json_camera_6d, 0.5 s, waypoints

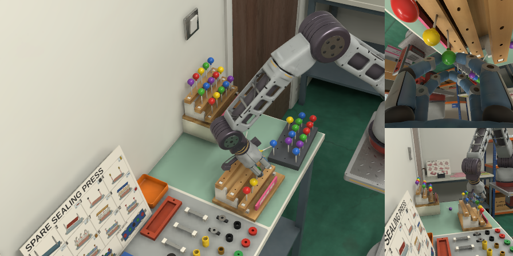R 225 124 1638, 51 44 74, -44 -60 66, 20, tips 19 -18 146, 18 18 146, -18 5 146, -18 -6 146. Base. Camera 1350, -7 -73 -68
{"arm": {"position": [0.225, 0.124, 1.638], "rotation": [-0.738, 0.665, 0.111, -0.444, -0.603, 0.662], "gripper": 0.020, "thumb": [0.019, -0.018, 0.146], "index": [0.018, 0.018, 0.146], "middle": [-0.018, 0.005, 0.146], "ring": [-0.018, -0.006, 0.146]}, "base": [0.000, 0.000, 0.000]}

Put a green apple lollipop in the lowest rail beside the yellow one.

{"arm": {"position": [0.226, 0.124, 1.639], "rotation": [-0.739, 0.665, 0.110, -0.444, -0.603, 0.662], "gripper": 0.006, "thumb": [0.019, -0.007, 0.143], "index": [0.018, 0.003, 0.141], "middle": [-0.018, -0.009, 0.139], "ring": [-0.018, 0.007, 0.139]}, "base": [0.000, 0.000, 0.000]}
